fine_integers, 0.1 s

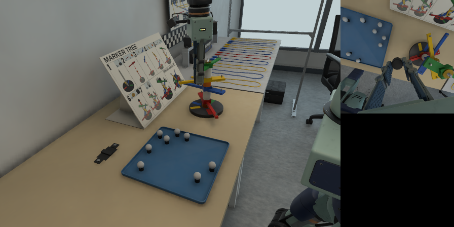R 466 -93 210, 0 0 -100, 68 -73 0, 30. Base. Camera 97 516 491, 54 -66 -51, -79 -61 -5
46616,-9330,20956,-29250,-11458,-1,3046,0,0,0

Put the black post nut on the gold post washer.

48148,-13970,24462,-27850,-14614,-42,1883,-23,7,0
